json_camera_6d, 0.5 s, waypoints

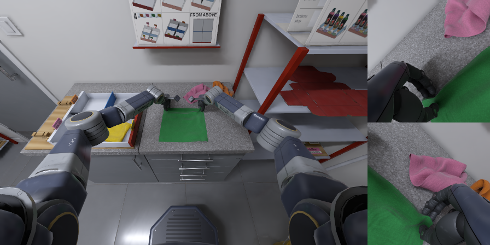R 112 -88 855, 0 61 79, -12 -79 60, 14, tips 16 34 123, 23 64 125, 6 62 124, -10 40 65, -21 39 59. L -106 -93 858, 0 61 79, -12 79 -60, 15, tips 15 -33 123, 23 -62 124, 6 -63 124, -10 -40 65, -21 -39 59. Base. Head 0 52. Camera 635, 0 -61 -79
{"right": {"position": [0.112, -0.088, 0.855], "rotation": [-0.993, 0.098, -0.073, -0.122, -0.789, 0.602], "gripper": 0.014, "thumb": [0.016, 0.034, 0.123], "index": [0.023, 0.064, 0.125], "middle": [0.006, 0.062, 0.124], "ring": [-0.010, 0.040, 0.065], "little": [-0.021, 0.039, 0.059]}, "left": {"position": [-0.106, -0.093, 0.858], "rotation": [0.992, 0.097, -0.076, -0.123, 0.788, -0.604], "gripper": 0.015, "thumb": [0.015, -0.033, 0.123], "index": [0.023, -0.062, 0.124], "middle": [0.006, -0.063, 0.124], "ring": [-0.010, -0.040, 0.065], "little": [-0.021, -0.039, 0.059]}, "base": [0.000, 0.000, 0.000], "head": [0.000, 0.908]}

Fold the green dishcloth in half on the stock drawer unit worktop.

{"right": {"position": [0.111, -0.085, 0.858], "rotation": [-0.992, 0.098, -0.073, -0.123, -0.789, 0.602], "gripper": 0.000, "thumb": [0.017, 0.043, 0.120], "index": [0.023, 0.058, 0.123], "middle": [0.006, 0.055, 0.123], "ring": [-0.010, 0.040, 0.060], "little": [-0.020, 0.040, 0.054]}, "left": {"position": [-0.106, -0.090, 0.861], "rotation": [0.992, 0.098, -0.076, -0.124, 0.788, -0.604], "gripper": 0.000, "thumb": [0.016, -0.040, 0.121], "index": [0.022, -0.057, 0.124], "middle": [0.006, -0.058, 0.123], "ring": [-0.010, -0.040, 0.060], "little": [-0.021, -0.040, 0.054]}, "base": [0.000, 0.000, 0.000], "head": [-0.001, 0.907]}
